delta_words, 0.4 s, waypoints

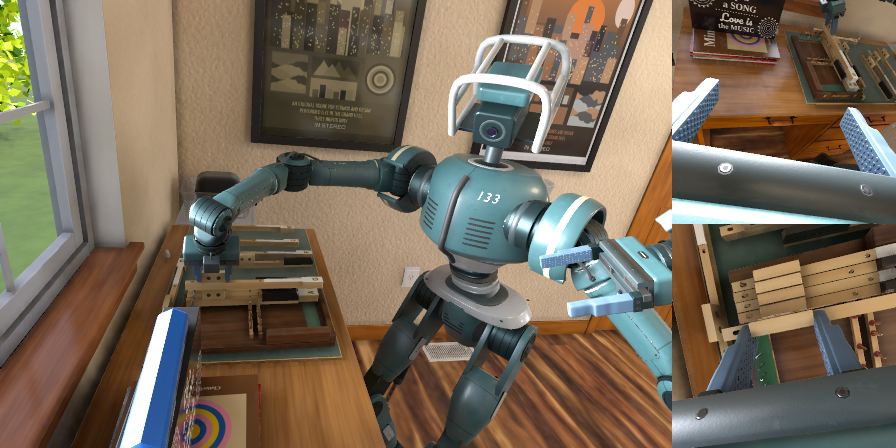R -224 492 799, -10 89 44, 97 0 22, 51. L 370 274 519, -90 41 15, 12 -9 99, 110. Base. Camera 631, 4 39 92, 99 -11 0

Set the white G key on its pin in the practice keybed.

R left 1 down 16 away 3 tipnear 1 close 11 B500500500
